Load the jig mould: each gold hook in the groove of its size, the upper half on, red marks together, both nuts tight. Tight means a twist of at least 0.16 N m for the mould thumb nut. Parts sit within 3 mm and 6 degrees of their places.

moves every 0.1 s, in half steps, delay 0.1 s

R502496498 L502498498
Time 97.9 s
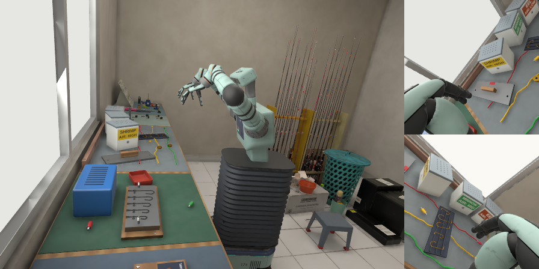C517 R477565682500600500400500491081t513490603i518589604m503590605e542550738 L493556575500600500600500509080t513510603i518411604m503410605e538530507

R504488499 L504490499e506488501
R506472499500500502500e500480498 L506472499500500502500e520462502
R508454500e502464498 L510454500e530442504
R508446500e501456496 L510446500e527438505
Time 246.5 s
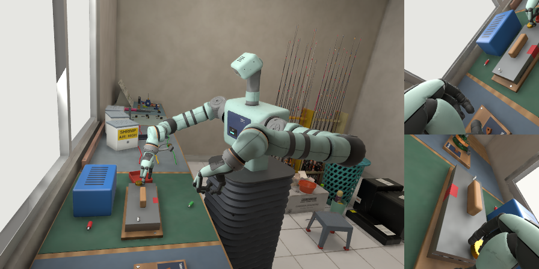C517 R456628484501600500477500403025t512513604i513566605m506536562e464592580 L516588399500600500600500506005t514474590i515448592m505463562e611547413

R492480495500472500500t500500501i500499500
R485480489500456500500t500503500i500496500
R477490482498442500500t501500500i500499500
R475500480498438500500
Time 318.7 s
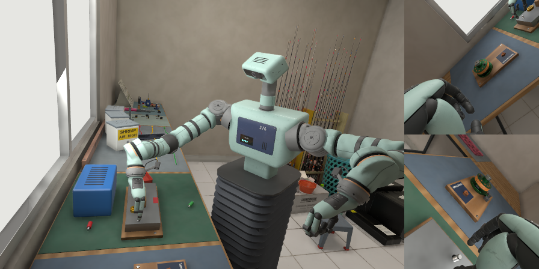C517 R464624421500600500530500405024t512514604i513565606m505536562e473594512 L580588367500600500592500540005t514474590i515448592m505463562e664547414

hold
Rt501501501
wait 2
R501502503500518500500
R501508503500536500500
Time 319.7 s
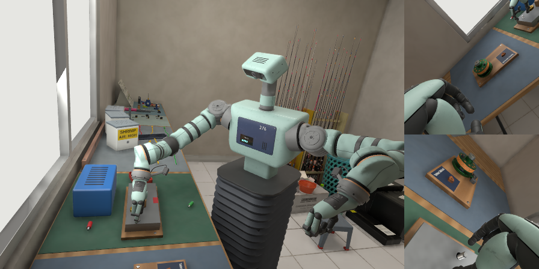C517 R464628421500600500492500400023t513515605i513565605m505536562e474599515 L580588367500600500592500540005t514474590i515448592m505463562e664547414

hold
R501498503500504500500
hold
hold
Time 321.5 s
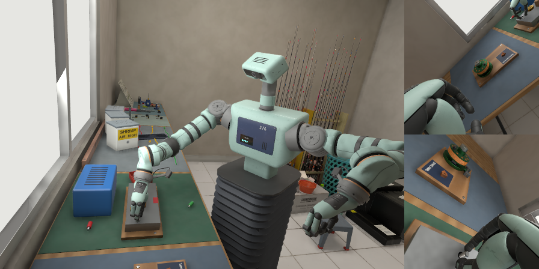C517 R464628421500600500486500401004t513527604i513551605m505536562e475600516 L580588367500600500592500540005t514474590i515448592m505463562e664547414

Rt500504500i500495500
Rt500504500i500499500
Rt500504500
Rt501505498i502492497
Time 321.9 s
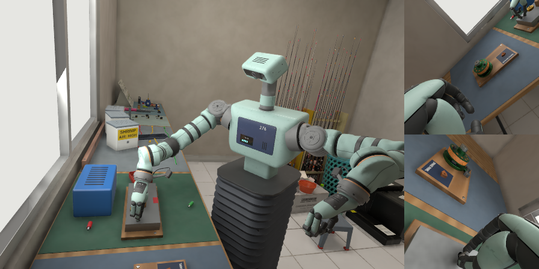C517 R464628421500600500486500401000t512531605i513549606m505536562e475599516 L580588367500600500592500540005t514474590i515448592m505463562e664547414

Rt502516493i504480492m500500498
Rt504525487i506471485m500500497
R500496504500502500500t504527486i507470483
R500496504500520500500i506471483m500500497
R500496504500540500500
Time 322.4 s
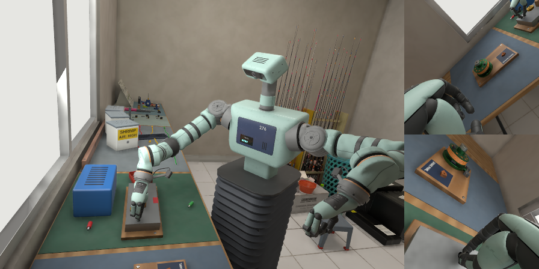C517 R464628421500600500480500402000t512533604i514546605m505537559e475600516 L580588367500600500592500540005t514474590i515448592m505463562e664547414

R500496504500550500500m500500497
R498496504500548500500t506527486
R498496504499530502500
R497496505m500500497
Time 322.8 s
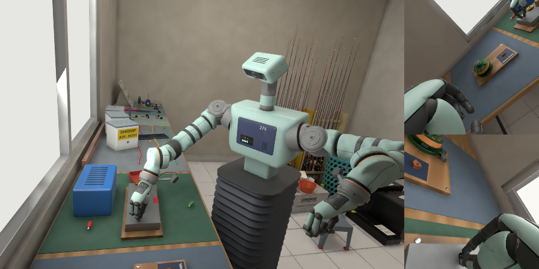C517 R465628421500600500451500413000t511533604i514545605m505537556e478602514 L580588367500600500592500540005t514474590i515448592m505463562e664547414

hold
hold
R497486505
R497476505i505473484m500501499
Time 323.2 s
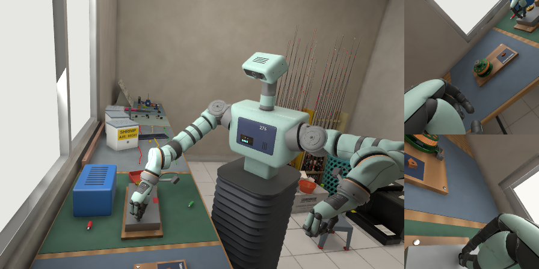C517 R465628421500600500450500413000t511533604i514545605m506537554e478602514 L580589367500600500592500540005t514474590i515448592m505463562e664547414

R497472505
R494478508t503523487i505475484m500501499
R497486507
Rt508518490i504481488
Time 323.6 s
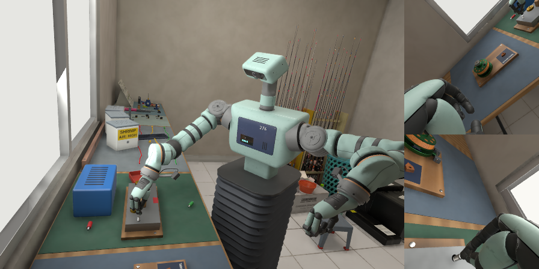C517 R464624421500600500450500413000t509545599i517530598m505538553e477601513 L579588368500600500592500540005t514474590i515448592m505463562e664547414

Rt507514492i502489493
hold
Rt507513493
hold
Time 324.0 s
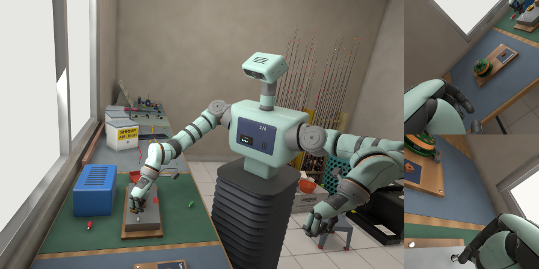C517 R464624421499600500450500413000t509548597i517528597m505538553e477601513 L580588367500600500592500540005t514474590i515448592m505463562e664547414

Rt506509496i501493495
Rt504497502i500506501m500500502
Rt502478508i497525507m500499505
Rt501470508i499536507m500499506
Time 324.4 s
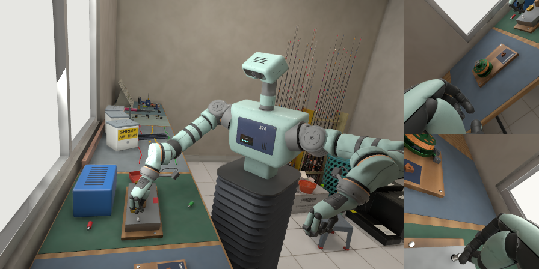C517 R464624421500600500450500413000t509544599i517533598m505538555e477601513 L580588367500600500592500540005t514474590i515448592m505463562e664547414

Rt500470507i499531506m500500505
Rt502480503i498520502m500500505
Rt502491500m500499504
Ri498502500m500499502
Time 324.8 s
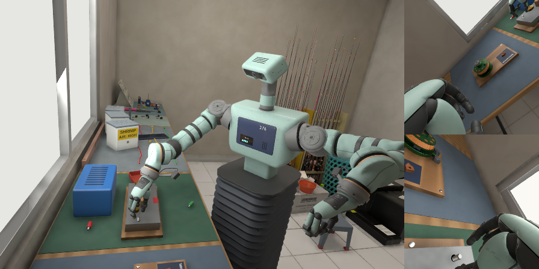C517 R464624421499600500450500413022t510516606i514564604m505537562e477601513 L580588367500600500592500540005t514474590i515448592m505463562e664547414

hold
Rt502499499i499500501
Rt501500499
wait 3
R501502503500484500500
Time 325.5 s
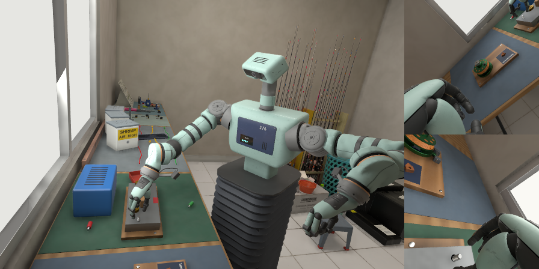C517 R464624421499600500450500413023t512515604i513564605m505536562e477601513 L580588367500600500592500540005t514474590i515448592m505463562e664547414

R499508502500468500500
R498512504498460499500
R499512502498458499500
R499510502500466500500
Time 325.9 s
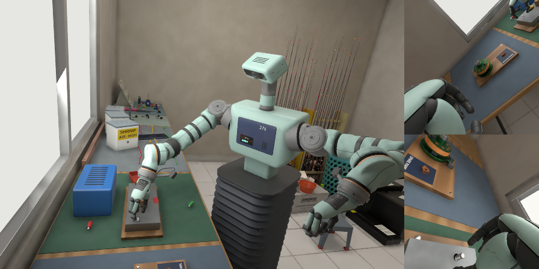C517 R464627421500600500473500404023t512515604i513564605m505536562e475600516 L580588367500600500592500540005t514474590i515448592m505463562e664547414

R501506503500478500500
hold
hold
hold
